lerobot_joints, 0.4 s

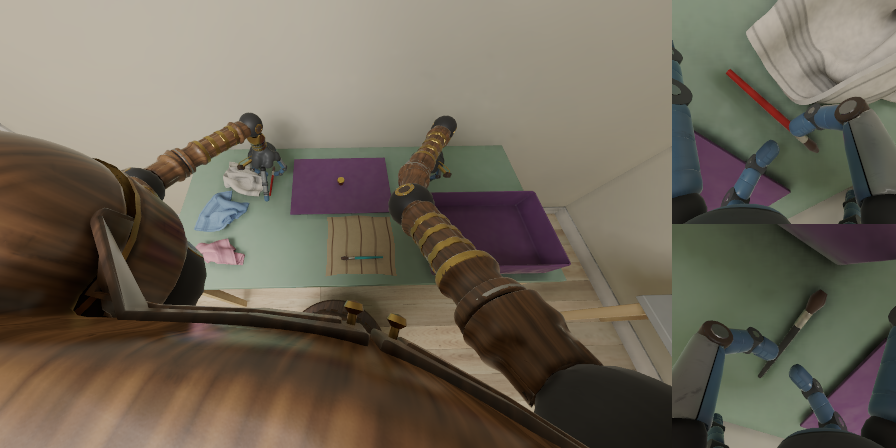R joints -32 57 69 51 -52 -83 -107, 834 -149 846, 0 0 -100, -3 100 0, 26, tips 0 -23 163, 146 0 157, 0 23 163, -146 0 157. L joints 69 62 -97 80 63 -79 -56, 663 515 833, 0 -1 -100, -31 95 -1, 25, tips 0 22 163, 144 0 160, 0 -22 163, -146 0 157. Torso joints 456. Base. Head 17 63. Camera 99 22 1680, 43 13 -89, 29 -96 0
{"right_j1.pos": -31.5, "right_j2.pos": 57.1, "right_j3.pos": 69.2, "right_j4.pos": 51.0, "right_j5.pos": -52.1, "right_j6.pos": -83.4, "right_j7.pos": -107.1, "right_grip.pos": 13, "right_thumb_x.pos": 0.0, "right_thumb_y.pos": -22.7, "right_thumb_z.pos": 162.9, "right_index_x.pos": 146.2, "right_index_y.pos": 0.0, "right_index_z.pos": 157.1, "right_middle_x.pos": 0.0, "right_middle_y.pos": 22.8, "right_middle_z.pos": 162.8, "right_ring_x.pos": -145.7, "right_ring_y.pos": 0.0, "right_ring_z.pos": 157.5, "left_j1.pos": 68.6, "left_j2.pos": 61.9, "left_j3.pos": -97.4, "left_j4.pos": 80.2, "left_j5.pos": 63.1, "left_j6.pos": -78.5, "left_j7.pos": -55.9, "left_grip.pos": 13, "left_thumb_x.pos": 0.0, "left_thumb_y.pos": 22.2, "left_thumb_z.pos": 162.6, "left_index_x.pos": 143.6, "left_index_y.pos": -0.1, "left_index_z.pos": 159.8, "left_middle_x.pos": 0.0, "left_middle_y.pos": -22.2, "left_middle_z.pos": 162.5, "left_ring_x.pos": -146.3, "left_ring_y.pos": 0.0, "left_ring_z.pos": 157.1, "t1.pos": 455.7, "forward.pos": 0.0, "left.pos": 0.0, "turn_left.pos": 0.0, "pan.pos": 17.1, "tilt.pos": 63.0}

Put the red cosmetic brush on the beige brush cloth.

{"right_j1.pos": -30.7, "right_j2.pos": 55.8, "right_j3.pos": 69.0, "right_j4.pos": 48.9, "right_j5.pos": -51.3, "right_j6.pos": -81.5, "right_j7.pos": -106.3, "right_grip.pos": 13, "right_thumb_x.pos": 0.0, "right_thumb_y.pos": -22.9, "right_thumb_z.pos": 162.7, "right_index_x.pos": 146.0, "right_index_y.pos": 0.0, "right_index_z.pos": 157.3, "right_middle_x.pos": 0.0, "right_middle_y.pos": 22.8, "right_middle_z.pos": 162.4, "right_ring_x.pos": -145.5, "right_ring_y.pos": 0.0, "right_ring_z.pos": 157.4, "left_j1.pos": 67.6, "left_j2.pos": 61.1, "left_j3.pos": -97.8, "left_j4.pos": 78.1, "left_j5.pos": 62.4, "left_j6.pos": -77.5, "left_j7.pos": -57.0, "left_grip.pos": 13, "left_thumb_x.pos": 0.0, "left_thumb_y.pos": 22.3, "left_thumb_z.pos": 162.6, "left_index_x.pos": 146.6, "left_index_y.pos": -0.1, "left_index_z.pos": 156.9, "left_middle_x.pos": 0.0, "left_middle_y.pos": -21.4, "left_middle_z.pos": 162.4, "left_ring_x.pos": -146.1, "left_ring_y.pos": 0.0, "left_ring_z.pos": 157.2, "t1.pos": 455.7, "forward.pos": 0.0, "left.pos": 0.0, "turn_left.pos": 0.0, "pan.pos": 17.1, "tilt.pos": 63.0}
